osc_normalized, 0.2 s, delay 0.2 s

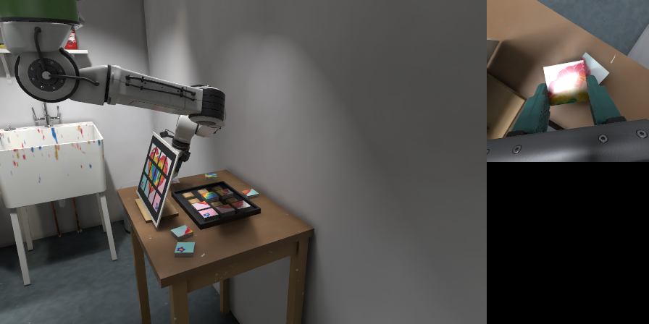R 813 164 67, -9 35 -93, 97 26 0, 49. Base. Camera -35 -734 525, 79 52 -32, 55 -84 1

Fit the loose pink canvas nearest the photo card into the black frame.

[0.018, -0.117, 0.009, -0.007, 0.011, -0.222, 0.16, 0.000, 0.000, 0.000]
